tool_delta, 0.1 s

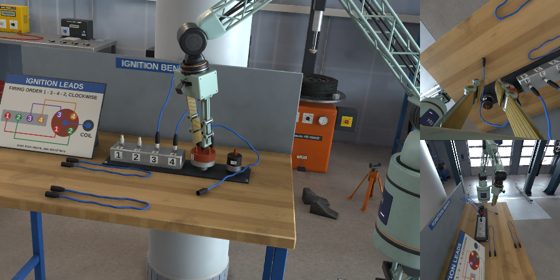R 9 503 1417, 15 98 13, -69 1 72, 34. Base. Camera 692, 2 34 94, 100 -7 0

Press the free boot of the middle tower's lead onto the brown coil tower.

R505475525500521496500 B500500500
